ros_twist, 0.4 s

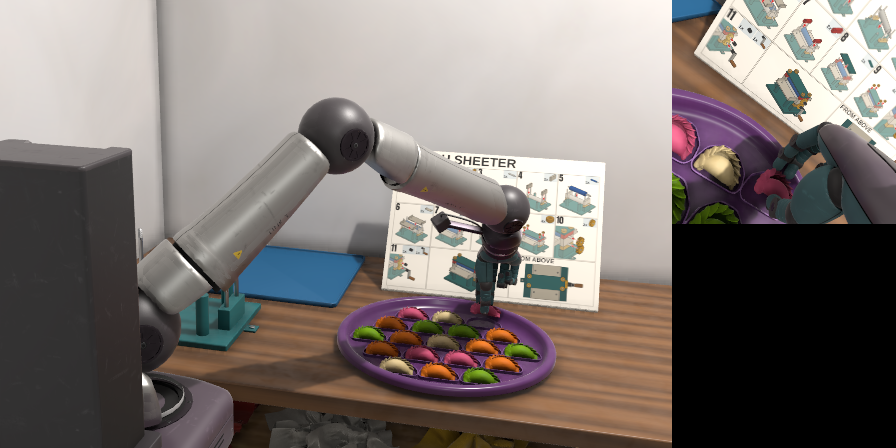R 575 -420 44, 0 0 -100, 100 2 0, 25, tips 14 27 124, 24 67 126, 6 65 125, -10 41 61, -21 40 55. Base. Camera -701 -413 547, 94 20 -28, 22 -98 3

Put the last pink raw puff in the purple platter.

twist: {linear: {x: -0.005, y: 0.004, z: -0.034}, angular: {x: 0.00, y: 0.00, z: -0.11}}
gripper: {position: 0.010}
thumb: {thumb_x: 0.000, thumb_y: 0.000, thumb_z: 0.000}
index: {index_x: 0.000, index_y: 0.000, index_z: 0.000}
middle: {middle_x: 0.000, middle_y: 0.000, middle_z: 0.000}
ring: {ring_x: 0.000, ring_y: 0.000, ring_z: 0.000}
little: {little_x: 0.000, little_y: 0.000, little_z: 0.000}
cmd_vel: {linear: {x: 0.000, y: 0.000}, angular: {z: 0.000}}
